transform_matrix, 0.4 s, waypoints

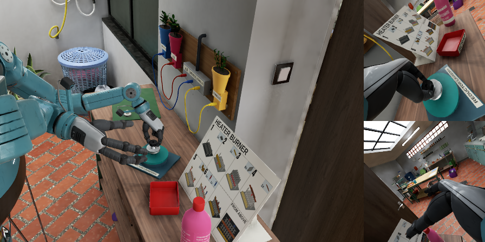R 507 -108 449, 92 30 -25, 31 -95 -3, 96, tips 15 -12 123, 21 106 124, 4 106 125. L 543 342 101, 0 0 -100, -87 50 0, 15, tips 14 -25 124, 15 -65 125, 7 -45 63. Base. Camera 559 -697 877, 7 84 -54, 100 -6 5
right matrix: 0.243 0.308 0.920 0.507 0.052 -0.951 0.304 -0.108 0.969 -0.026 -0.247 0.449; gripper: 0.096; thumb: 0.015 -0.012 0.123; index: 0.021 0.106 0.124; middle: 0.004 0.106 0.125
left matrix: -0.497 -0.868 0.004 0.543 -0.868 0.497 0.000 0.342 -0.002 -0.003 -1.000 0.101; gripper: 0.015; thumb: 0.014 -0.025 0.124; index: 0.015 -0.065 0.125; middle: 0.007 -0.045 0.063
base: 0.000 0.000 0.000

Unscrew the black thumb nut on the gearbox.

right matrix: 0.241 0.307 0.921 0.507 0.051 -0.951 0.304 -0.108 0.969 -0.026 -0.245 0.450
left matrix: -0.491 -0.871 0.006 0.542 -0.871 0.491 -0.001 0.342 -0.002 -0.006 -1.000 0.101; gripper: 0.000; thumb: 0.019 -0.052 0.116; index: 0.019 -0.041 0.116
base: 0.000 0.001 0.000
